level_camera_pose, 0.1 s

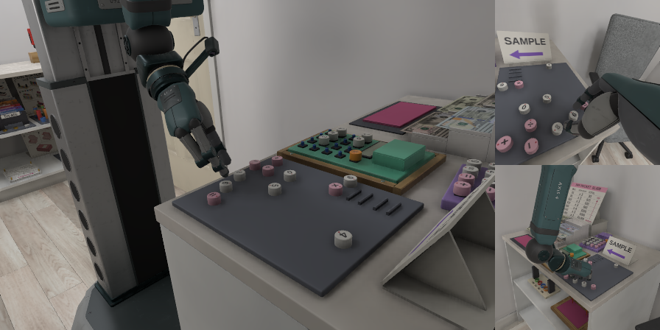R -53 215 505, 50 86 -3, -5 0 -100, 13, tips 15 27 124, 16 68 126, 6 43 74. Camera 1041, -3 40 92, 100 7 0
R487554376550586497495500400013t500500500i500500500m500500500

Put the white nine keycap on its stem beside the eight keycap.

R486554376551586497494500400013
